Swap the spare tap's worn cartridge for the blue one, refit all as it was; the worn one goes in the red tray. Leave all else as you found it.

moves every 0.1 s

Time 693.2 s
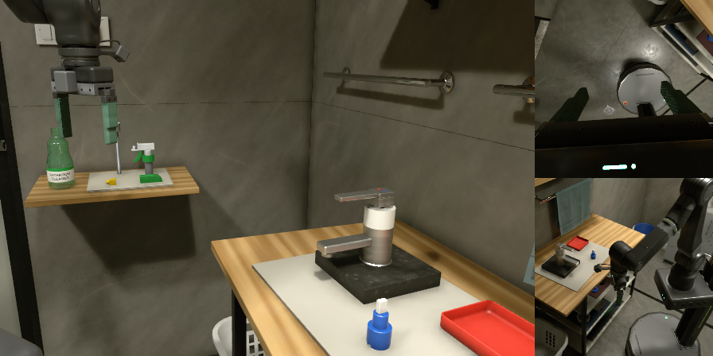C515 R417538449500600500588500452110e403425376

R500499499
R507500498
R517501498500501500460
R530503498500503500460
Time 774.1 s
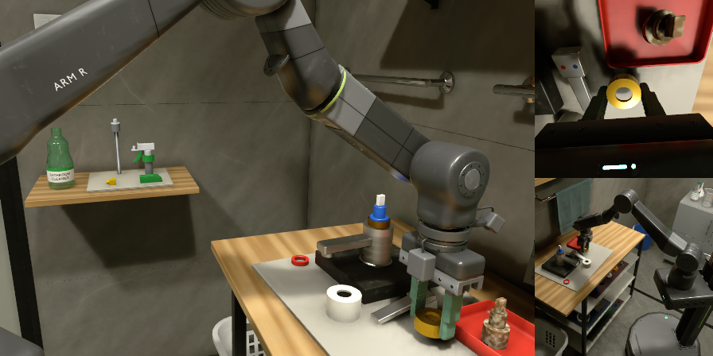C515 R561596392500600500542500409048e491477378

R497460511500479500500
R496459517500468500500
R495461521500458500500
R494463525500453500500
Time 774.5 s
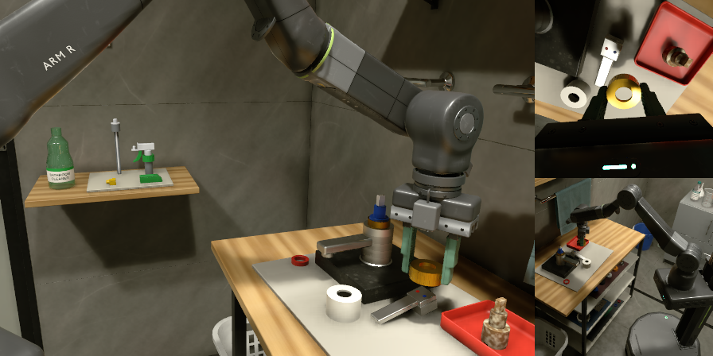C515 R560577401500600500584500445048e485468379

R494465528500451500500
R494468530500451499500
R494469532500451499500
R493471533500451500500
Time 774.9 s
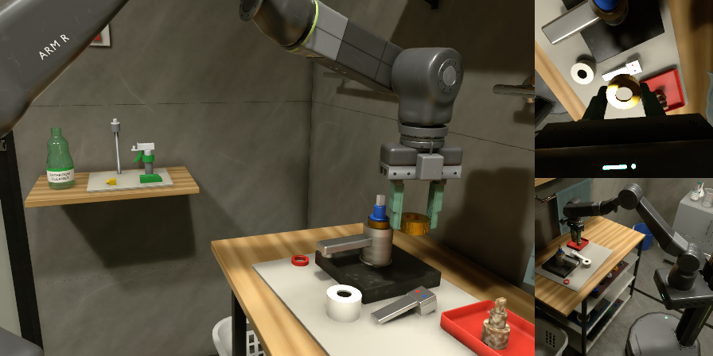C515 R558563414500600500598500517048e479464384

R492474535500451500500
R492477537500451500500
R492480538500450500500
R492486540500450500500
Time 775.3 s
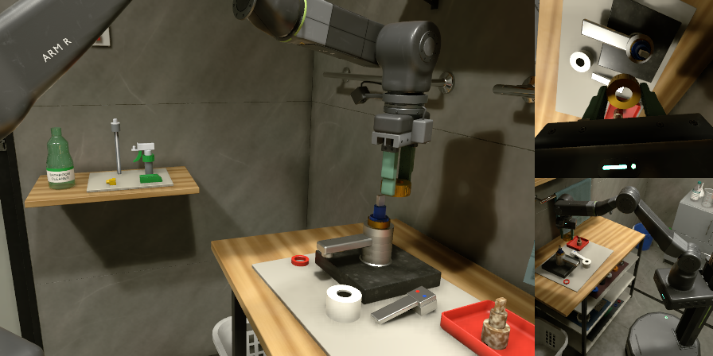C515 R554554431500600500560501580048e476465391

R492493539500451500500
R494506530501451500500
R496518519501452500500
R497523508500455500500
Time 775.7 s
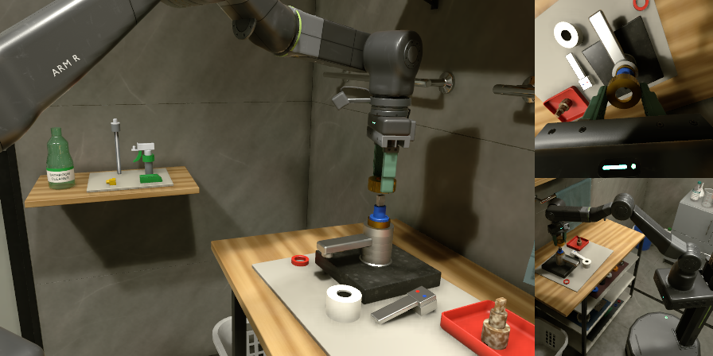C515 R553557442499600500499500600048e475472398

R498523502500460499500
R499521499501471499500
R499517499501483500500
R499509500500492500500
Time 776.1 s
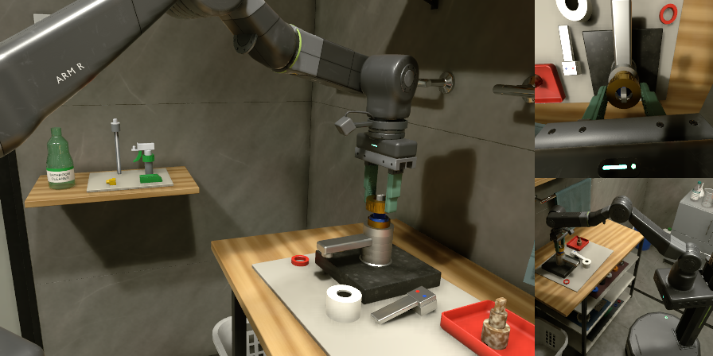C515 R552567443500600500454500589048e477475400

hold
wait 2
R499499499
hold
R499499498
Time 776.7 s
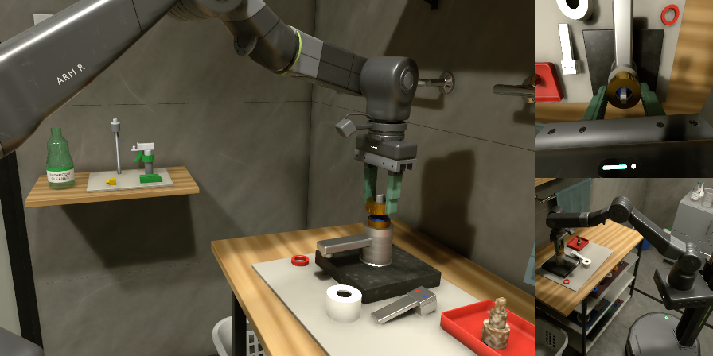C515 R552568443500600500453500588048e477476400

hold
hold
R498499500
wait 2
R499500500
R500502500
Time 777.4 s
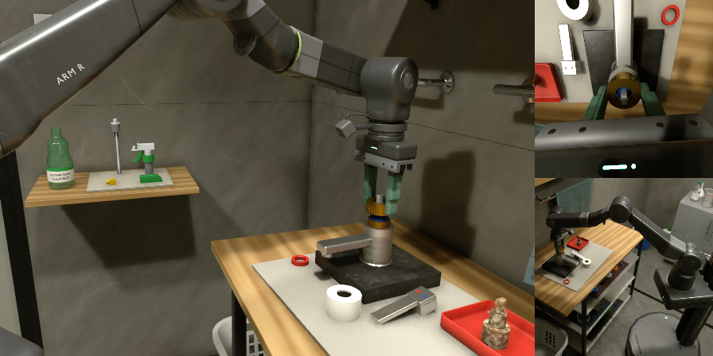C515 R552568443500600500453500588048e477476400

R499503500
R499503500
R499503500
R499504499
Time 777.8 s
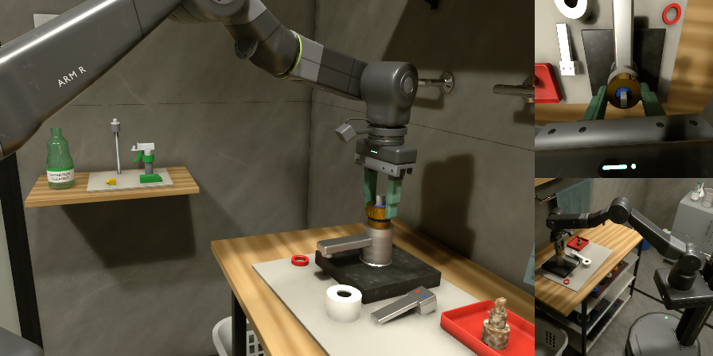C515 R553570443500600500453500588048e477477400

R499504499
R499504500
R498503500
R498503499
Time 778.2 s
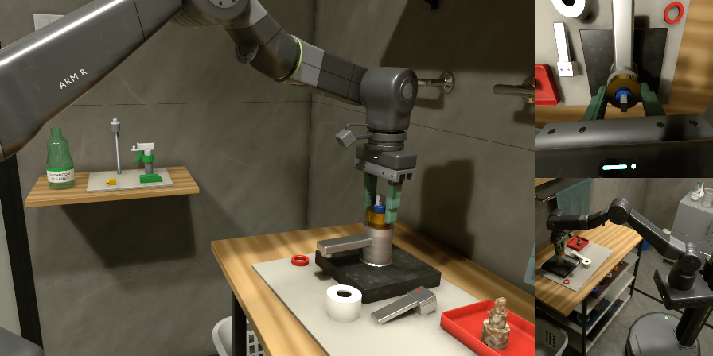C515 R553572443500600500453500588048e478478401

R498504499
R498504499
R498505499
R498507499
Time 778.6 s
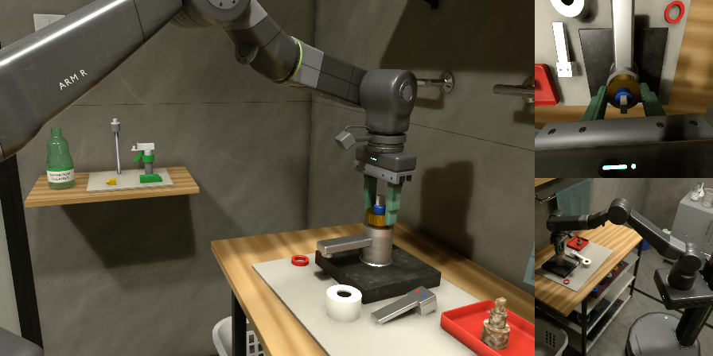C515 R553573443500600500453500588048e478478401

R499499500
hold
R498499499
hold
hold
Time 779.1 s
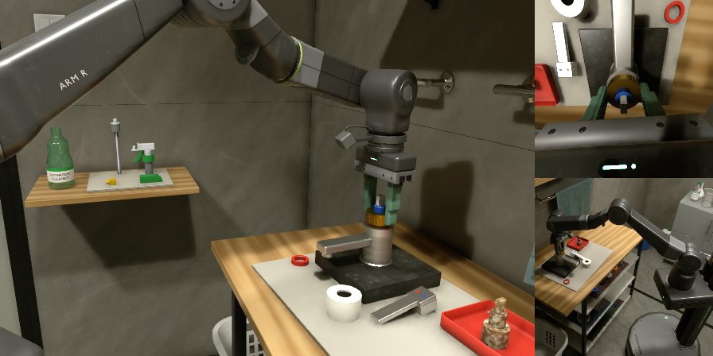C515 R553573443500600500453500588048e478478401

hold
R498499499500522500500
R498499499500543500500
R498499499500551500500
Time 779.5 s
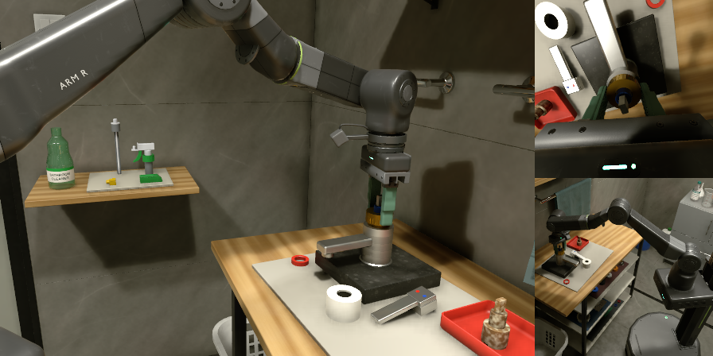C515 R553573443500600500493500600048e478478401

R498499499500552500500
R498499499500552500500
R498499499500551500500
R498499499500551500500
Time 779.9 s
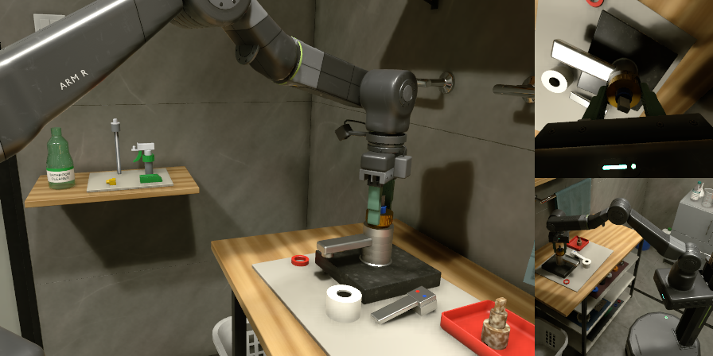C515 R553573443500600500564500576048e478478401

R498499499501552500500
R498499500501552500500
R498499500500552500500
R498499500500552500500
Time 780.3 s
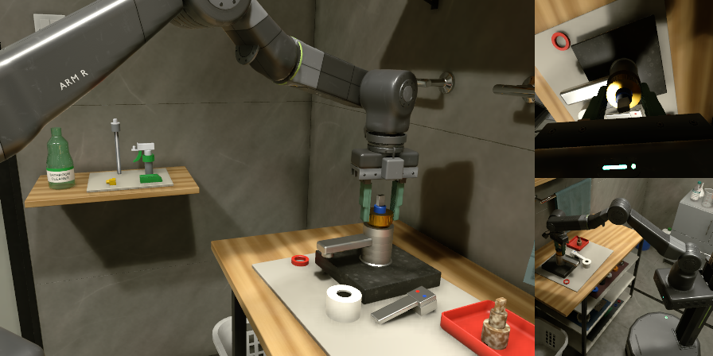C515 R553573443500600500600500508048e478478401

R498499500501551500500
R498499499500551500500
R499499499500551500500
R499499499500551500500
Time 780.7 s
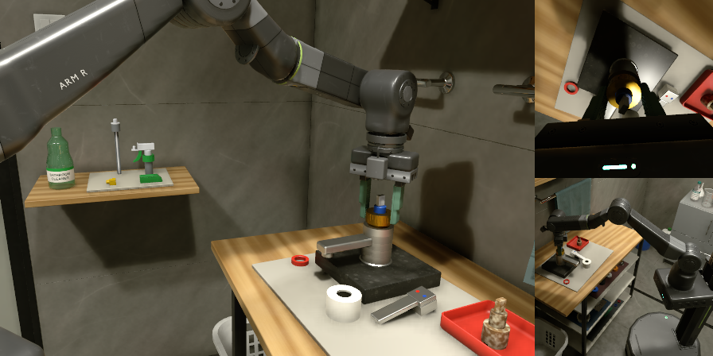C515 R553573443500600500577500436048e478478401

R499499499500552500500
R499499500500552500500
R499499500500551500500
R499499499500551500500
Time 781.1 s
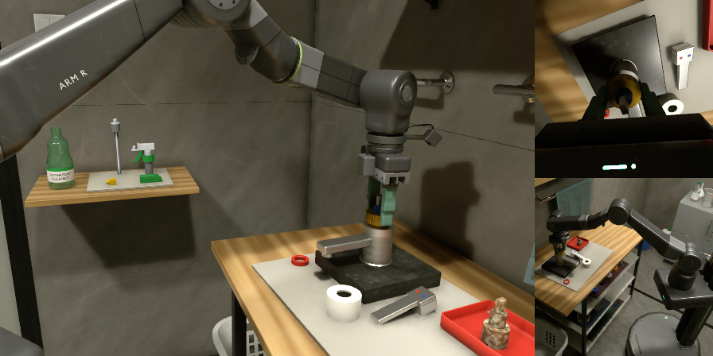C515 R553573443500600500509500400048e478478401

R499499499500551500500
R499499499500551500500
R499499499500551500500
R499499499500551500500
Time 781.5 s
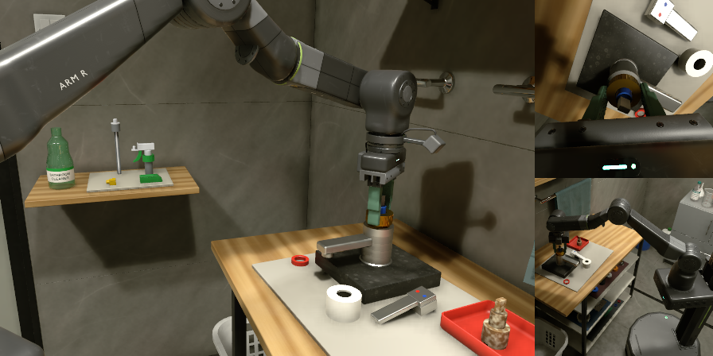C515 R553573443500600500437500422048e478478401

R499499499500551500500
R499499499500551500500
R498499499500551500500
R498499499500552500500
